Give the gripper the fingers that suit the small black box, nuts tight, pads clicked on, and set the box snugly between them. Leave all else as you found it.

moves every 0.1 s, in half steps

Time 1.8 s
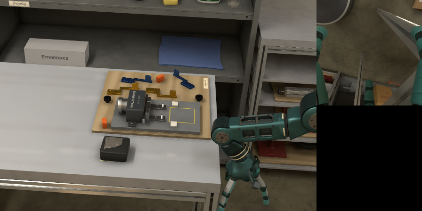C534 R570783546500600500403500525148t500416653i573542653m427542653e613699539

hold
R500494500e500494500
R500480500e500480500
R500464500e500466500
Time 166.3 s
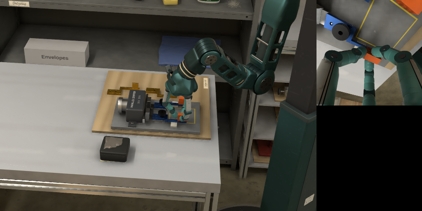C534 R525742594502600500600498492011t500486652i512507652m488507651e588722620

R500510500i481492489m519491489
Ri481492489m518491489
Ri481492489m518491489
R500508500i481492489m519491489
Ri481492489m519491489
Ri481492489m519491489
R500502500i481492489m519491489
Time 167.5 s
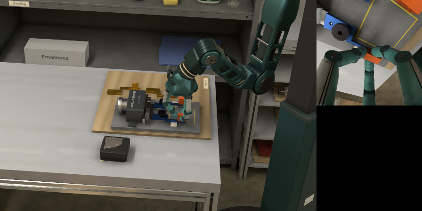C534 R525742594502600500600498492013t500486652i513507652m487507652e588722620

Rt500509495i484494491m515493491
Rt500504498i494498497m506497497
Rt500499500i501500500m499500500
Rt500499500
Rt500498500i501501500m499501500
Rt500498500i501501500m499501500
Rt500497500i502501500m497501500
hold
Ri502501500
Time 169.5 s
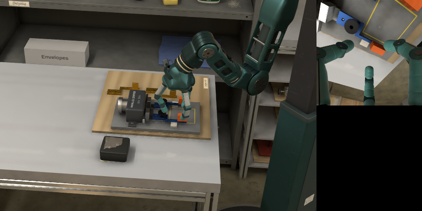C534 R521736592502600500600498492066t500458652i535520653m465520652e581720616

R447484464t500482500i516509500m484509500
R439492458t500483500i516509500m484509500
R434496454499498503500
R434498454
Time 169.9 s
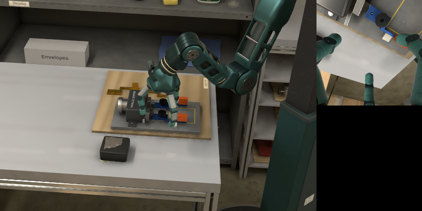C534 R509733583502600501600498492108t500437652i554531653m446531653e570716609

R435500455
R435500455
R435500455
R438502456499502503500
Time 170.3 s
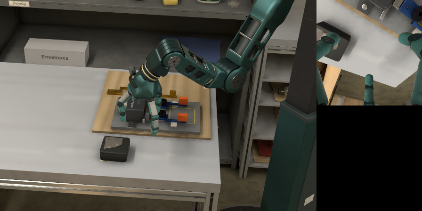C534 R495733574502600501600498493112t500435652i556532653m444532652e560709602

R442506458
R446510463
R455516469
R464522475
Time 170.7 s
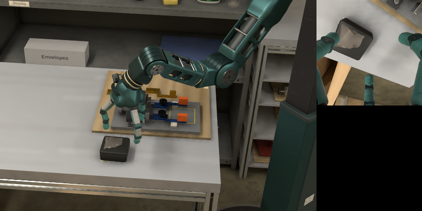C534 R484736566501600501600499492112t500435652i556532653m444532652e552702597

R471526480
R476526484
R483522487
R488518491
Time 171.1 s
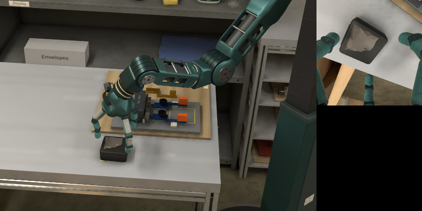C534 R478741562501600501600499492112t500435652i556532653m444532652e550699595

R495510496
hold
R500500500
hold
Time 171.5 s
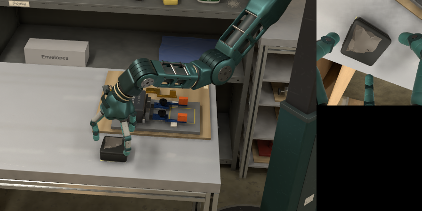C534 R478742561500600500600500492112t500435652i556532653m444532652e549698594

hold
R498510501500502500500
R498522501498504501500
R498528501
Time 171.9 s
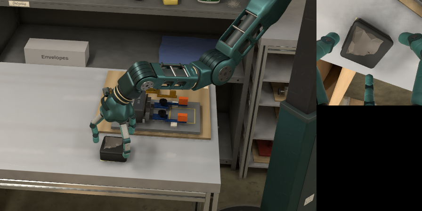C534 R477745561500600500600500490112t500435652i556532653m444532652e549698595

R498530501
R498528501
R501524502
R501514502
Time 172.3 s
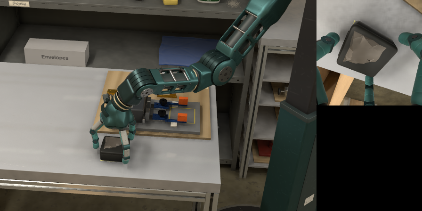C534 R477751561500600500599500490112t500435652i556532653m444532652e550699595

hold
R500500500
hold
Rt500508500i498499500m503499500
Rt500510500i496498500m504497500
Rt500508500
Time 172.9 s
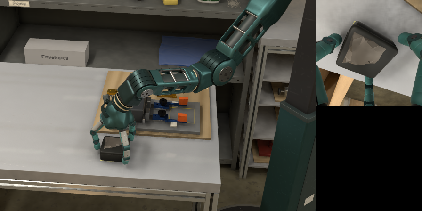C534 R477751561500600500599500490108t500440652i555532653m445532652e550699595

Rt500501500i496498500m505497500
Ri496498500m505497500
Ri496498500
Rt500501500i496498500m505497500
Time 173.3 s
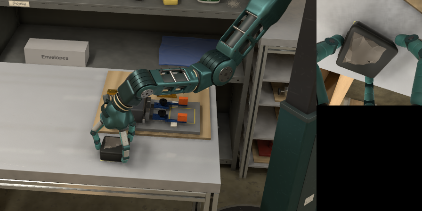C534 R477751561500600500599500490096t500443652i549528653m452528652e550699595

Rt500503500i496498500
Ri496498500m501500500
Rt500504500i501500500
Rt500502500i496498500m504497500
Rt500506500i491495499m511494499
Rt500509499i485492498m516491498
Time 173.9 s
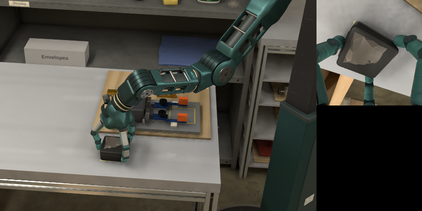C534 R477751561500600500599500490091t500446652i547527652m454527652e550699595

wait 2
Rt500508500
Ri486493499
Ri486493499
hold
R500496500
R500484500
R500466500501500502500
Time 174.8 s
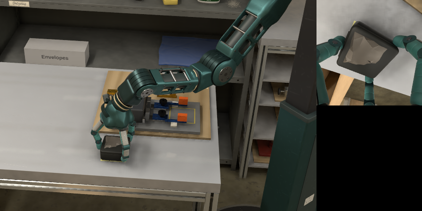C534 R477750561500600500599500490090t500447653i547527652m454526652e550699595

R503440501503500501500
R508420505
R524414520504498500500
R548424541i486493499m515493499
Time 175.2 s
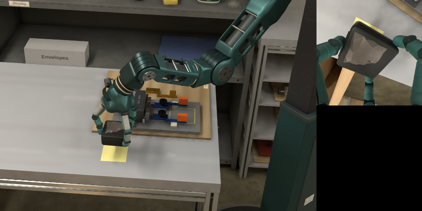C534 R478737562499600501600501490090t500447653i547527652m454526652e550699594

R572454559503496498500i486493499m515493499
R585482572503496498500i486494499m515493498
R590498578506496499500i486494499m515493498
R590502578506496499500i485494499m515493498
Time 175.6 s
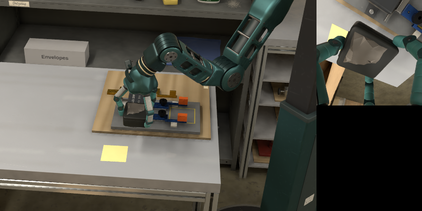C534 R493728575499600503600501493090t500447653i547527652m454526652e560709602

R589502577505498497500i485494499m515493498
R589502577505500497500i485494499m515493498
R589502577505500497500i485494499m515494498
R586504574i485494499m515494498
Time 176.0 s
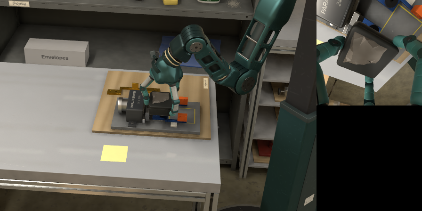C534 R512728591499600506600501494090t500447653i547527652m454526652e573717612

R579510567503502498500i485494499m515494498
R567518555503504498500i485494499m515494498
R545524538i485494499m515494498
R525526522i485494498m515494498
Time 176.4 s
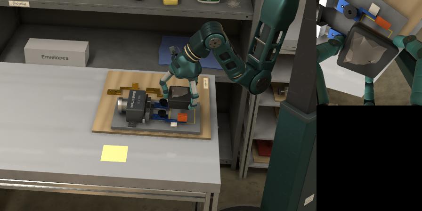C534 R527731604500600508600501493090t500447653i547527652m454526652e586722620

R510516508i485494498m515494498
R501506502i485494498m515494498
Ri485495499m515494498
R500500500i485495499m515494498
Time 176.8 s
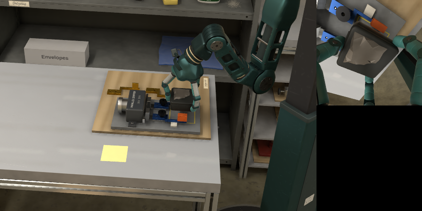C534 R529734605500600508600500493090t500447653i547527652m454526652e589722621

Ri485495499m515494498
R502504499i485495499m515494498
R502508499i485495499m515494498
R500510500i485495499m515494498
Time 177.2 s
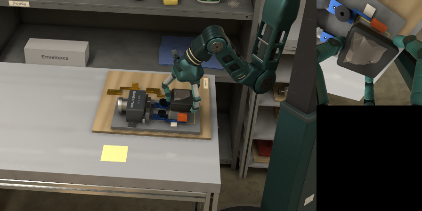C534 R529735605500600508600500493090t500447653i547527652m454526652e590722622

R500508500t500508499i485495499m515495498
R501506497i485495499m515495498
R501504494i485495499m515495498
R500504496497500499500i485495498m515495498
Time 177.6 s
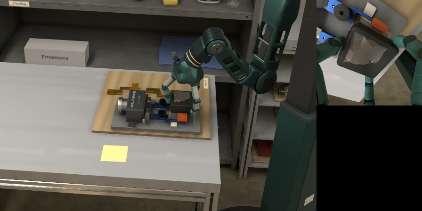C534 R529736605500600508600500493090t500447652i547527652m455526652e590722622

R499504498493500500500i484495498m515495498
R500506500491500501500i485495499m515495499
R501508502489500502500i484495499m515495499
R499508503491500501500i484495499m515495499
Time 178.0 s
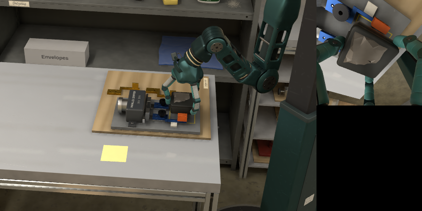C534 R529737605500600502600500493090t500447652i547527652m455526652e592723623

R499510503493500500500i484495499m515495499
R499510503i484495498m516495498
R501510502t500507499i484495498m516495498
R500510500i484495498m516495498
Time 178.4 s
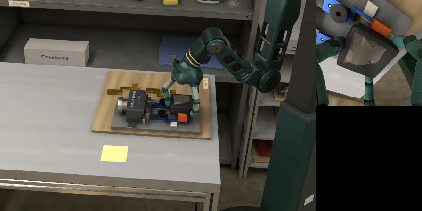C534 R529739605500600499600500493090t500447652i547527652m454526652e594723625

R500512500i484495499m516495498
R501512502i484495499m516495498
R501510502i484495499m516495498
R500510500i484495499m516495498
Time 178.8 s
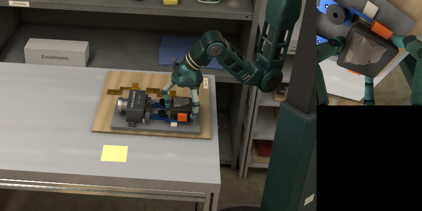C534 R529742606500600499600500493090t500447652i547527652m454526652e596723625

R500510500i484495499m516495498
R500510500t500507500i484495499m516495498
R500510500i484495499m516495498
R500510500i484495499m516495498
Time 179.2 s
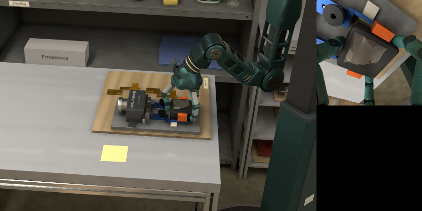C534 R529744606500600500600500493090t500447652i547527653m454526652e597723626

R500510500i484495498m516495498
R500506500i484495498m516495498
Ri484495498m516495498
Ri484495498m516495498
Ri484496498m516496498
R500502500t500506499i487496499m514496498
Rt500502500i494498500m506498500
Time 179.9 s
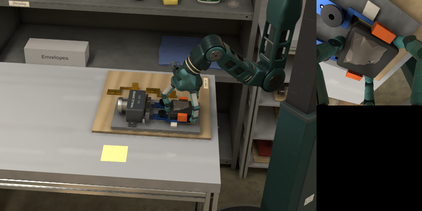C534 R529745606500600499600500493091t500447652i547527652m454526652e598723626

Rt500499500i500500501m499500500
Rt500499500i501501500
Rt500498500i501501500m499501500
Rt500498500i502501500m498501500
Rt500495500i504502500m496502500
Ri504502500m495503500
Ri502501500m497502500
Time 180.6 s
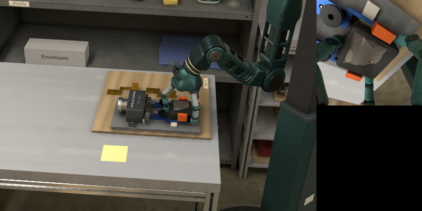C534 R529746606500600499600500493101t500441652i552530653m450529652e598723626

hold
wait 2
R500494500
R500486500
R500474500
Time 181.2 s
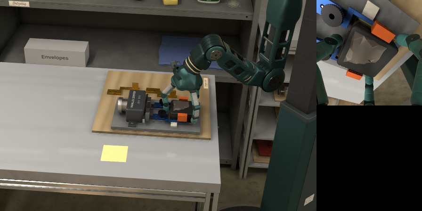C534 R529744606500600499600500493103t500441652i552530653m448530652e598723626

R500466500
R500456500
R500446500
R500438500
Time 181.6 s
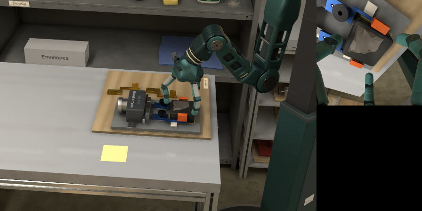C534 R529737606500600499600500493103t500440652i552530653m448530652e592723623

R500432500501500502500
R499440498499500506500
R499466498499500506500
R498490501499500503500
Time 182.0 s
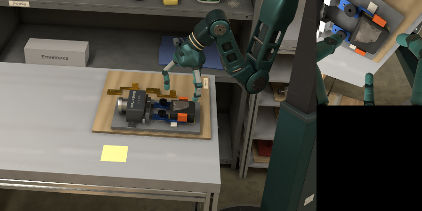C534 R529724605496600499600504493103t500440652i552530653m448530652e583721620

hold
hold
R500500500
hold
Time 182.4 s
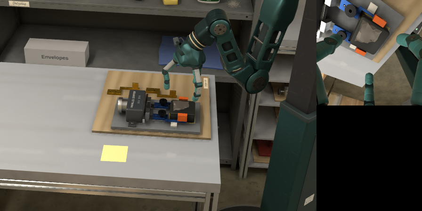C534 R529724605496600499600504493103t500440652i552530653m448530652e583721620

R500490500e500492500
R500476500e500476500
R500460500e499462498
R500450500e493456497
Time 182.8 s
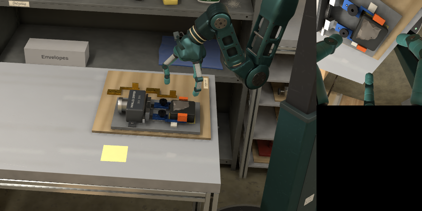C534 R529717605496600499600504493103t500440652i552530653m448530652e583717619

R500448500e491454496
R500452500e494456499
R500456500e500458500
R500458500e503458501
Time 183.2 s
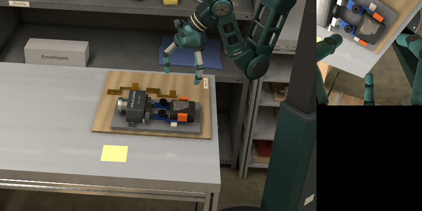C534 R529708605496600499600504493103t500440652i552530653m448530652e581707619

R500458500e503456501
R502464499e509458504
R500478500e513470506
R500494500
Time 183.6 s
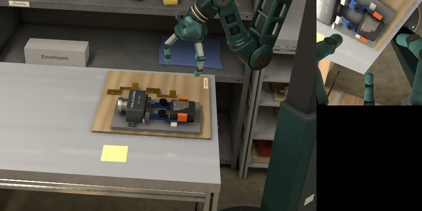C534 R529701605496600499600504493103t500440652i552530653m448530652e583699620

hold
hold
hold
hold
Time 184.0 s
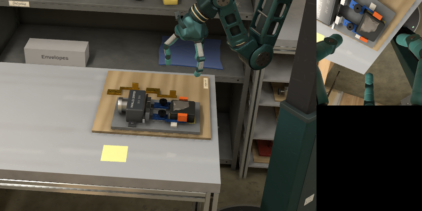C534 R529701605496600499600504493103t500440652i552530653m448530652e583699620

hold
hold
hold
hold
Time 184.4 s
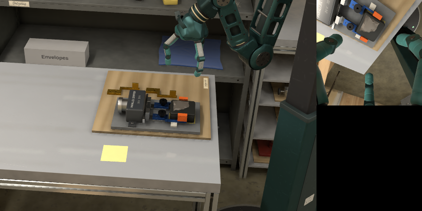C534 R529701605496600499600504493103t500440652i552530653m448530652e583699620

hold
hold
hold
hold
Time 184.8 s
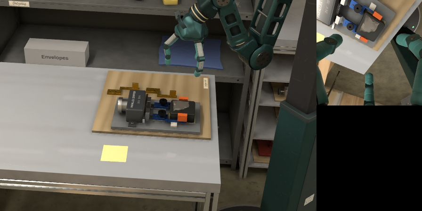C534 R529701605496600499600504493103t500440652i552530653m448530652e583699620

done
